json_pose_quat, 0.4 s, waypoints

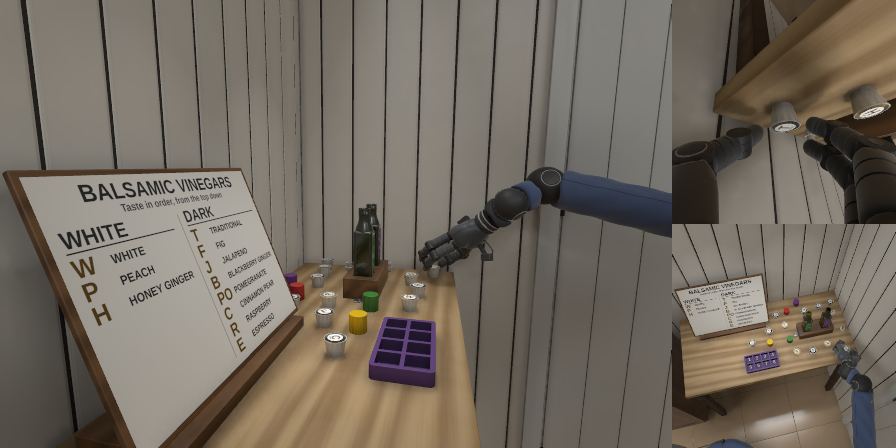R 882 -496 875, 74 0 -67, 16 97 19, 49, tips 0 -37 176, 15 35 178, -15 35 178. Base. Camera 336 425 1145, 71 -69 -15, -70 -72 0
{"arm": {"position": [0.882, -0.496, 0.875], "rotation": [0.401, 0.113, 0.907, 0.052], "gripper": 0.049, "thumb": [0.000, -0.037, 0.176], "index": [0.015, 0.035, 0.178], "middle": [-0.015, 0.035, 0.178]}, "base": [0.000, 0.000, 0.000]}

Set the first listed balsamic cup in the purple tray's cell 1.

{"arm": {"position": [0.882, -0.493, 0.877], "rotation": [0.402, 0.113, 0.907, 0.053], "gripper": 0.050, "index": [0.015, 0.036, 0.178], "middle": [-0.015, 0.036, 0.178]}}
